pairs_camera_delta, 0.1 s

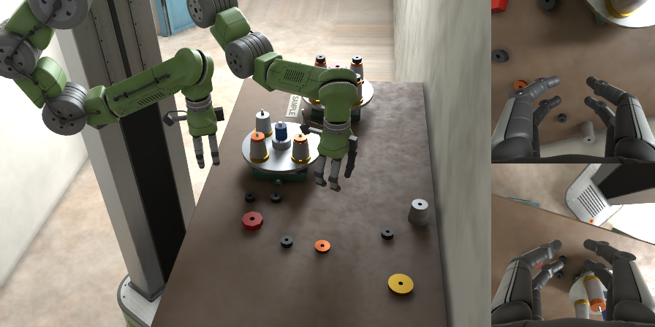R -94 -19 1360, 9 77 63, -12 -62 78, 33, tips 19 -25 147, 18 24 146, -18 25 147, -18 -24 146. L 216 34 1308, 8 76 64, 55 -57 61, 38, tips 18 27 147, 18 -27 146, -18 -27 146, -18 27 147. Base. Camera 960, -8 -78 -63

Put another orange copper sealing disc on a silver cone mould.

R: position x=-29 y=+23 z=-2 rotation rx=-0.3 ry=+0.0 rz=+0.5 grip=-1 thumb thumb_x=+0 thumb_y=+0 thumb_z=+0 index index_x=+0 index_y=+0 index_z=+0 middle middle_x=+0 middle_y=+0 middle_z=+0 ring ring_x=+0 ring_y=-1 ring_z=+0 | L: position x=-20 y=+55 z=-39 rotation rx=-0.7 ry=+0.0 rz=+0.1 grip=+1 thumb thumb_x=+0 thumb_y=+1 thumb_z=+0 index index_x=+0 index_y=+0 index_z=+0 middle middle_x=+0 middle_y=+0 middle_z=+0 ring ring_x=+0 ring_y=+0 ring_z=+0 | base forward=+0 left=+0 turn_left=+0.0
